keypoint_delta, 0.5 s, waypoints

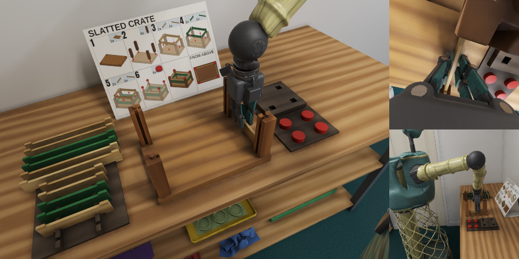R 95 491 524, 0 100 0, 93 0 37, 16. Base. Camera 1361, -6 71 70, 100 9 0

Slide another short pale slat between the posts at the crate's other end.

R489362491498500501499500499 B500500500
